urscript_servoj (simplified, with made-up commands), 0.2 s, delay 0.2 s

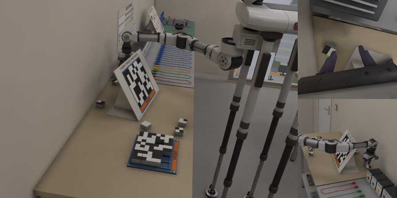R joints 49 91 -93 56 99 -90 72, 856 -214 93, -4 11 -99, -91 -42 -1, 60. Torso joints 690. Base. Camera 515 1516 818, 9 -88 -47, -99 -14 7
servoj([0.8497, 1.5890, -1.6212, 0.9705, 1.7314, -1.5701, 1.2516])
rq_move(117)
set_torso([0.690])
set_base([0.000, 0.000, 0.0000])

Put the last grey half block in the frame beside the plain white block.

servoj([0.9047, 1.4966, -1.5426, 1.0210, 1.8450, -1.3918, 1.9763])
